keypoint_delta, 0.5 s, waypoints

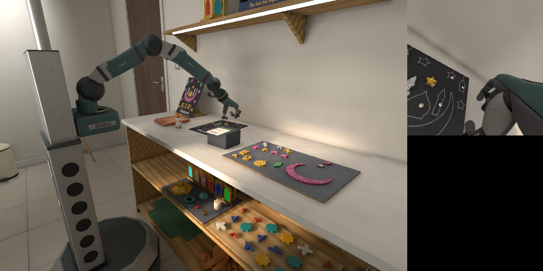R 156 314 1221, 2 100 -3, 93 0 36, 28, tips 15 17 107, 16 77 108, 7 44 74. Base. Camera 379, -1 32 95, 100 2 0

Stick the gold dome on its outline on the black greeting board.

R524451310491499506506499483t500500500i500500500m500500500 B500500500
